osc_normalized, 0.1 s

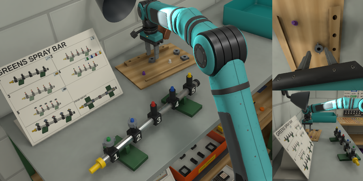R 928 -150 49, 0 0 -100, 98 18 0, 45. Base. Camera -133 446 782, 72 -33 -61, -49 -87 -10

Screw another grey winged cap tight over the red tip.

[0.000, 0.000, 0.000, 0.000, 0.000, 0.000, 0.18, 0.000, 0.000, 0.000]
